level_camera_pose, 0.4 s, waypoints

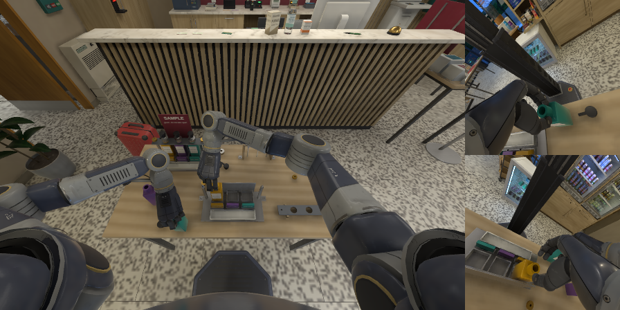R -66 547 294, 0 100 0, -17 0 -99, 39, tips 15 20 125, 24 73 126, 6 73 126, -10 40 66, -21 39 60. L -220 591 170, 0 100 1, -26 0 97, 23, tips 15 -24 124, 24 -60 125, 7 -63 125, -10 -40 66, -21 -39 59. Base. Head 0 52. Camera 724, 0 79 61, 100 0 0
R484637324500600500483500401039t500500500i500500500m500500500r500500500l500500500 L445648292500600501474500597023t500500500i500500500m500500500r500500500l500500500 B500500500 E500500

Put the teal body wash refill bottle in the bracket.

R484634324500600500481500402039 L445644292500600501474500597004t501485497i499505498m499506498r500500497l501500497
